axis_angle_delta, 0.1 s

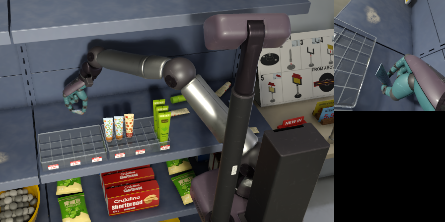R 550 479 936, -7 -12 -99, 27 95 -13, 13, tips 16 26 124, 16 62 125, 6 45 63, -10 42 56, -22 42 51. Base. Camera -769 577 1967, 74 -25 -62, -29 -96 4

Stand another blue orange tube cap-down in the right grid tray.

position: -3.4 -5.5 2.4; rotation: 0.35 0.94 -0.02 27.0; gripper: 0.0; thumb: 0.0 1.1 -0.2; index: 0.2 -1.1 -0.4; middle: 0.0 0.0 0.0; ring: -0.1 0.0 -0.1; little: 0.0 0.0 0.0
base: 0.0 0.0 0.0
